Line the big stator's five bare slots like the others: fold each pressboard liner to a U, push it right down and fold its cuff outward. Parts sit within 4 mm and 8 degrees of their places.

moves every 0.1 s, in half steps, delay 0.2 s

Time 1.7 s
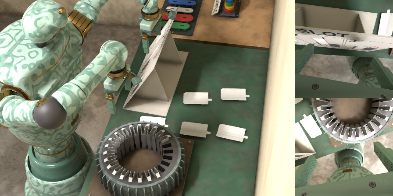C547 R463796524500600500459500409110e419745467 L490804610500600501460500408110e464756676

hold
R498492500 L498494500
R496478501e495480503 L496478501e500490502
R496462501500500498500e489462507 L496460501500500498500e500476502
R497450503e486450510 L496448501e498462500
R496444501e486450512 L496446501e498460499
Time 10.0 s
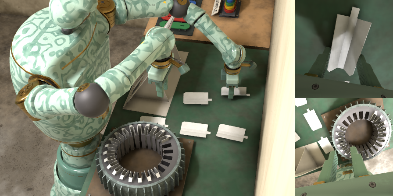C547 R499776513500600500462500408026e452725458 L570867596500600500490500400049e518778634

hold
L500498500500500500492
hold
L500500500500500500492
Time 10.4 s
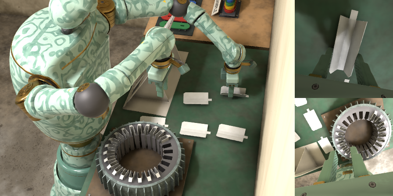C547 R499776513500600500462500408026e452725458 L569866596500600500490500400042e518777635

L498500500
L498498500500500500492
hold
L500500500500500500492
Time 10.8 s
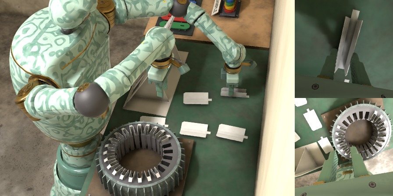C547 R499776513500600500462500408026e452725458 L570866596500600500490500400026e518777634

L500500500
L498500500500500500496
L498498500
L500498500500500498497
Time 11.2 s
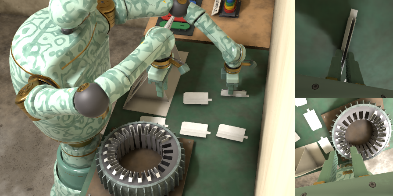C547 R499776513500600500462500408026e452725458 L570866596500600500490500400010e518777634

hold
L498498500500500500500
hold
hold
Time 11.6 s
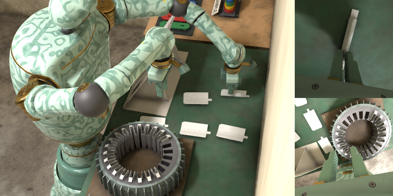C547 R499776513500600500462500408026e452725458 L570866596500600500490500400006e518777635

L498472492e501478504
L493446479499502496500e502462510
L487436452495506489500
L482442426493512479500
L478454411490514474500
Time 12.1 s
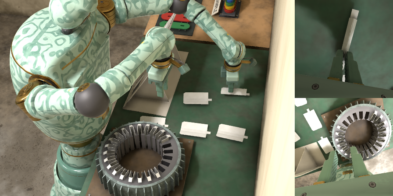C547 R499777513500600500462500408026e452725458 L569862595501600500490500401006e518773636

L477462407490516472500
L476464411489516470500
L476460419487516470500
L475460426487518470500
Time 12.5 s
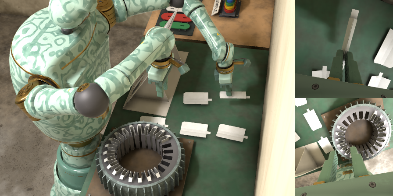C547 R499777513500600500462500408026e452725458 L565850576519598492480496402006e519767636

L479460431489518470500e504488489
L479460433489516470500
L478460435489516470500
L476458438489516468500
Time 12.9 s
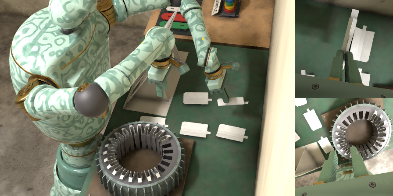C547 R499776513500600500462500408026e453725458 L560842560538590481466494406006e519765635

L476458440487518468500
L477458442487518470500
L477458442489516470500
L476456440489516468500e507508474
